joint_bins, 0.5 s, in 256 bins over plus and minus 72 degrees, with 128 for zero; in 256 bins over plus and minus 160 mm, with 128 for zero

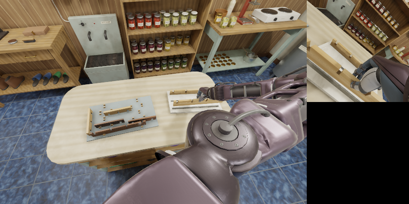R joints 79 114 -128 107 14 -23 93, 214 -547 108, 1 1 -100, 76 -65 1, 7, tips 13 28 105, 20 48 106, 5 48 105, -8 35 47, -17 33 45. Torso joints 809. Base. Head -44 55. Camera 101 -54 680, 41 -40 -82, -70 -72 0

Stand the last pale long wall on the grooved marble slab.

152 128 104 118 116 134 137 0 128 128 128 128 128 128 128 128 128 128 128 128 128 128 128 128 128 128 128 128 128
